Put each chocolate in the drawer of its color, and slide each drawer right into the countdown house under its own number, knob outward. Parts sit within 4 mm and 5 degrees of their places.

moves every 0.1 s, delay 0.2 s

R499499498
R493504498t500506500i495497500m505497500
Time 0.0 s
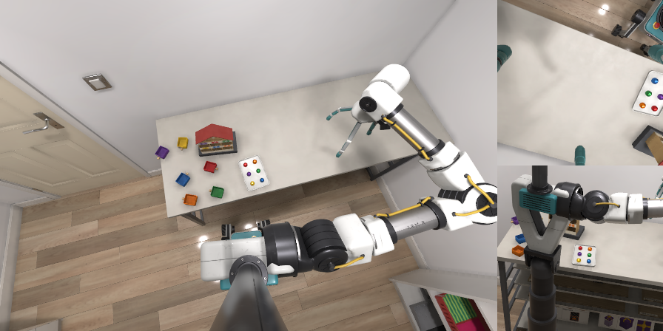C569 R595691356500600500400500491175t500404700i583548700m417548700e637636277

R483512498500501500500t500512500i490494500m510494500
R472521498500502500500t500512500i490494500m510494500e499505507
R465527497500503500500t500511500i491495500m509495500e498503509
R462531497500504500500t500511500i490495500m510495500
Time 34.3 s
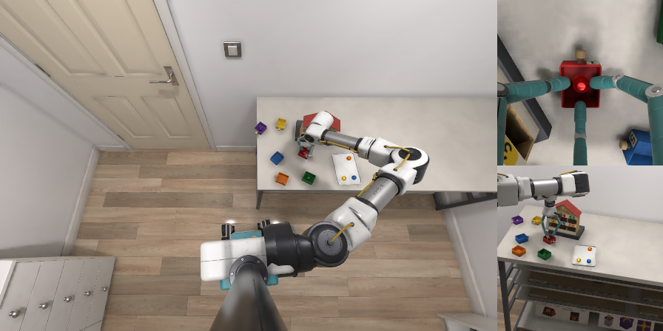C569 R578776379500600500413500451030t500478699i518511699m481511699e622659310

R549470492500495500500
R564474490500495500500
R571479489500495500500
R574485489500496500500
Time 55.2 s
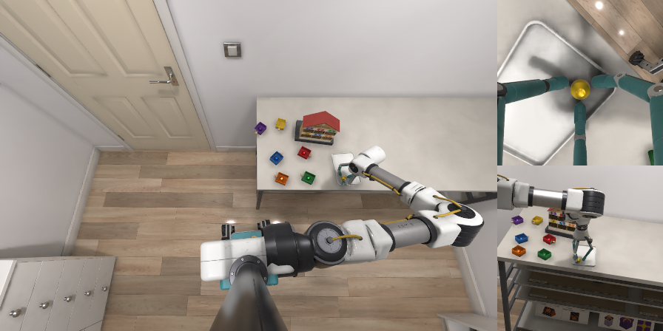C569 R628783341500600500402500478033t500477699i520511700m480511699e640657266

hold
Rt500504500i496498500m504498500
Rt500504500i496497500m504498500
Rt500504500i496497500m504498500
Rt500504500i496497500m504497500
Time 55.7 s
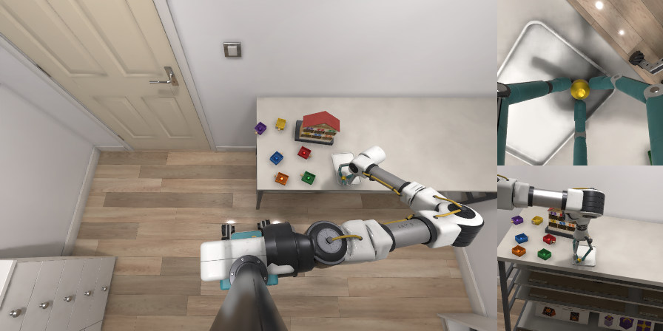C569 R628783341500600500402500478024t500481699i516509699m484509699e640656266

Rt500502499i496498498m504497498
Rt500506498i491495496m509495496
hold
Rm508496497
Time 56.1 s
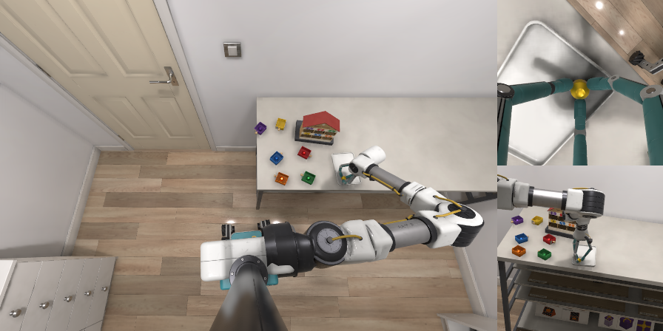C569 R628783341500600500402500478020t500483699i514508700m486508700e640656266

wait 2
R493488503
R484476509
R468464520
R454459529
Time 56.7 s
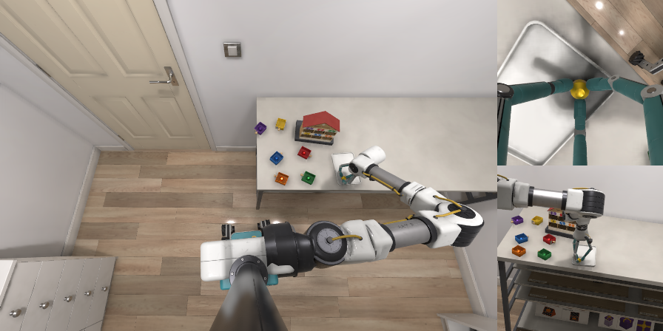C569 R628782341500600500402500478018t500484699i513507699m487507699e640656266

R443459538
R438461541e491495545
R436463543e487492552
R436464543
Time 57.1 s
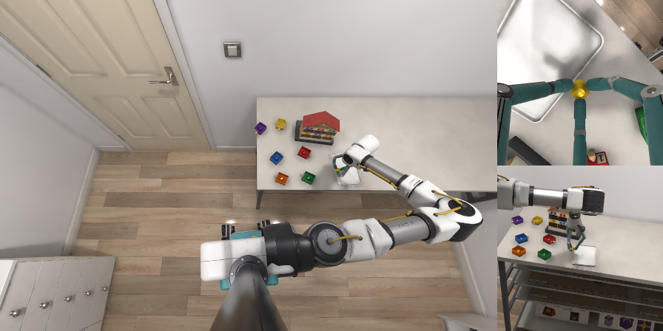C569 R615770350500600501402500478018t500484699i513507699m487507699e639656271

R436466544
R436468545
R435470545
R434473545e465488557
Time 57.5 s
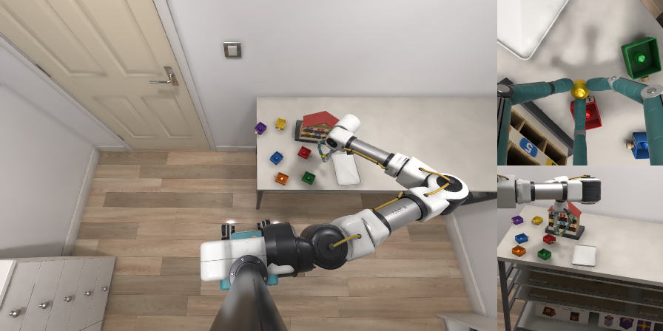C569 R593757365500600500402500478018t500484699i513507699m487507699e634653289

R434478547500500501500e460489557
R436484550e453492558
R442495556e447498557
R449507562
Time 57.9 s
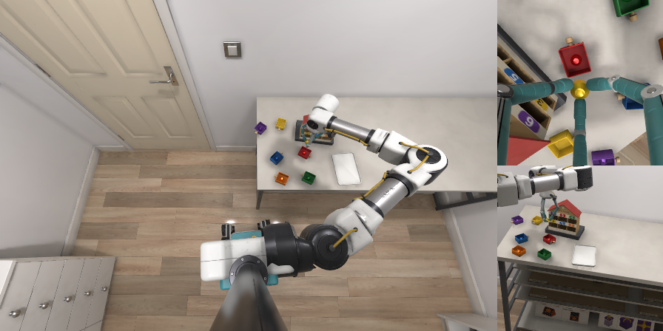C569 R571748381500600500402500478018t500484699i513507699m487507699e622649310

R460520567
R469530567
R478536563
R485538556e433532531
